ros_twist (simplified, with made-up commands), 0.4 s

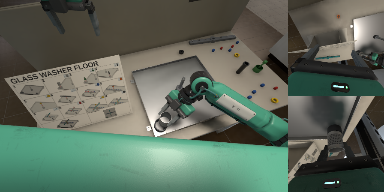R 332 -72 99, -37 48 -79, -79 -61 0, 50. L 505 249 379, 0 0 -100, 0 -100 0, 110. Base. Head 4 60. Camera 121 6 646, 50 4 -87, 8 -100 0

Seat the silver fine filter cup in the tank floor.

right_twist: {linear: {x: -0.019, y: 0.028, z: -0.040}, angular: {x: 0.00, y: 0.00, z: 0.00}}
right_gripper: {position: 0.043}
left_twist: {linear: {x: 0.000, y: 0.001, z: 0.000}, angular: {x: 0.00, y: 0.00, z: 0.00}}
left_gripper: {position: 0.110}
cmd_vel: {linear: {x: 0.000, y: 0.000}, angular: {z: 0.000}}
head: {pan: 0.00, tilt: 0.00}
